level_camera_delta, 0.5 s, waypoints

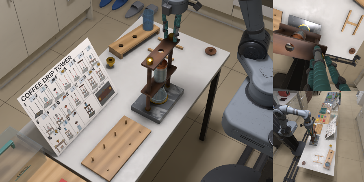R 146 1036 1232, 0 100 -1, -44 1 90, 35. Base. Camera 1369, 0 74 67, 100 0 0

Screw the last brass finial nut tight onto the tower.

R500499501500433500488 B500499500
